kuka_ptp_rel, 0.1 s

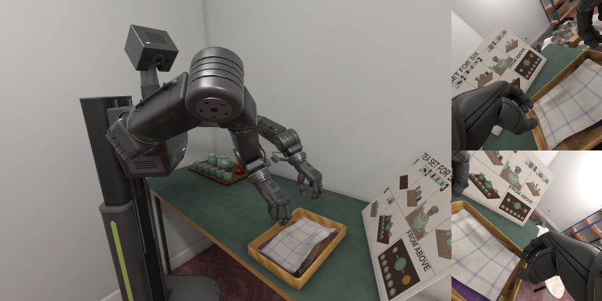R joints 119 34 -140 128 62 -78 142, 450 -206 133, 0 0 -100, 70 -71 0, 16, tips 13 25 105, 20 53 105, 5 54 105, -8 34 55, -18 33 50. L joints 86 14 -98 81 69 -47 31, 573 -74 132, 0 0 -100, -70 71 0, 16, tips 12 -25 104, 20 -53 105, 6 -53 105, -8 -34 55, -18 -33 50. Torso joints 686. Base. Camera 356 -725 483, -8 96 -27, 100 6 -6

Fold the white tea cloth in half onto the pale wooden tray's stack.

R: PTP_REL {A1 0.72, A2 0.72, A3 -0.21, A4 0.53, A5 -0.16, A6 0.15, A7 -0.81}
R: GRIP(33.8)
R: SET_thumb({thumb_x 0.0, thumb_y -6.0, thumb_z 0.0})
R: SET_index({index_x 0.0, index_y 5.0, index_z 0.0})
R: SET_middle({middle_x 0.0, middle_y 6.0, middle_z 0.0})
L: PTP_REL {A1 0.44, A2 1.09, A3 -0.04, A4 2.22, A5 -1.27, A6 -0.85, A7 2.52}
L: GRIP(34.8)
L: SET_thumb({thumb_x 0.0, thumb_y 5.0, thumb_z 0.0})
L: SET_index({index_x 0.0, index_y -6.0, index_z 0.0})
L: SET_middle({middle_x 0.0, middle_y -6.0, middle_z 0.0})
